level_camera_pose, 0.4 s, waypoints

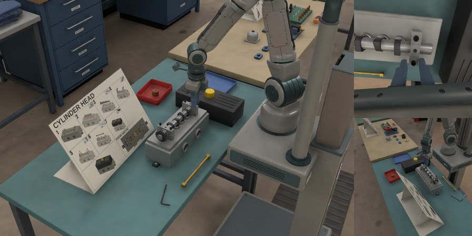R 73 987 1366, 0 100 0, 38 0 92, 22. Camera 1144, 0 61 79, 100 0 0
R518747592500600500538500592022

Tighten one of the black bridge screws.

R518747592500600500581500559000
